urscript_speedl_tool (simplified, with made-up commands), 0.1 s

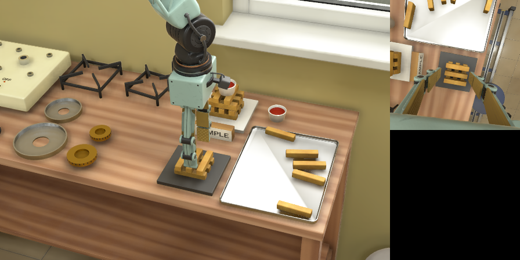R -40 1050 1261, 0 100 0, -31 0 -95, 94. Base. Camera 1131, -3 62 78, 100 4 0

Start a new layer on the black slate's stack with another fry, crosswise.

speedl(in_tool([0.159, -0.095, -0.011, 0.00, 0.01, -0.97]), a=5)
rq_move(118)
set_base([0.000, 0.000, 0.00])
